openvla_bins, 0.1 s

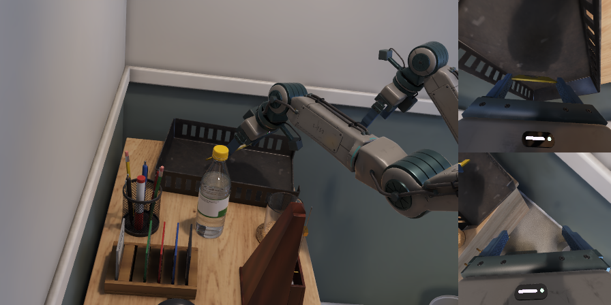R 367 -82 1309, -39 62 69, 68 -32 67, 110. L 29 -15 1288, -48 50 72, -68 32 -67, 89. Camera 767, 14 -83 -54

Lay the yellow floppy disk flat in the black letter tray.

128 128 128 128 128 128 255 128 134 130 128 128 128 195
